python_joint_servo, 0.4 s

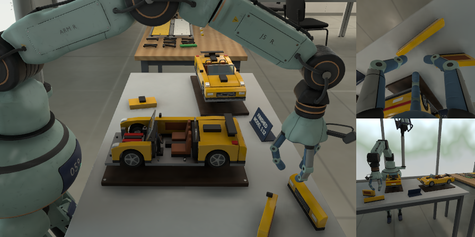R joints 7 56 56 0 63 141, 650 -87 96, -1 -1 -100, -85 -52 1, 42, tips 0 -29 147, 24 14 147, -25 15 147. Torso joints 303. Base. Camera 384 -654 550, -2 87 -49, 100 2 0
arm.servo_j([0.127, 0.981, 0.971, 0.001, 1.095, 2.466])
arm.gripper.move(0.042)
arm.move_thumb(0.000, -0.029, 0.147)
arm.move_index(0.024, 0.014, 0.147)
arm.move_middle(-0.025, 0.015, 0.147)
torso.move(0.303)
base.move(0.000, 0.000, 0.000)

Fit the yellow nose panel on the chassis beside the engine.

arm.servo_j([0.158, 1.124, 0.754, 0.009, 1.161, 2.819])
arm.move_thumb(0.000, -0.030, 0.147)
